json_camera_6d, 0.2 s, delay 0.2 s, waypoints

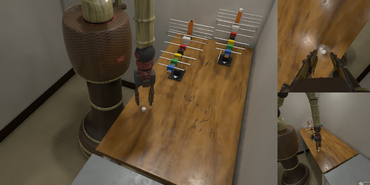R 27 40 1099, 0 73 68, -99 10 -10, 48. Base. Camera 851, 0 -73 -68
{"arm": {"position": [0.027, 0.040, 1.099], "rotation": [0.140, 0.671, -0.728, -0.990, 0.096, -0.102], "gripper": 0.048}, "base": [0.000, 0.000, 0.000]}

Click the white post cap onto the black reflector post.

{"arm": {"position": [0.026, 0.050, 1.110], "rotation": [0.140, 0.672, -0.727, -0.990, 0.097, -0.101], "gripper": 0.048}, "base": [0.000, 0.001, 0.000]}
